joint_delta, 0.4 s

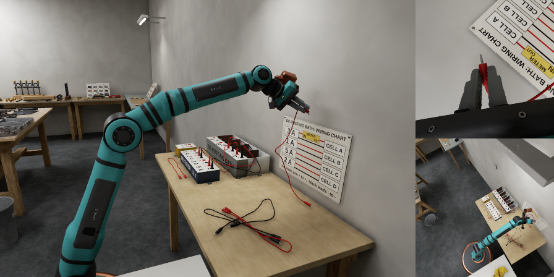R joints 11 16 60 -27 49 -32, 942 -246 453, 71 -48 -51, -12 63 -76, 10. Camera 76 -890 619, 51 81 -28, 85 -53 1

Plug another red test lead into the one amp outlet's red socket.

R496511395471464815490
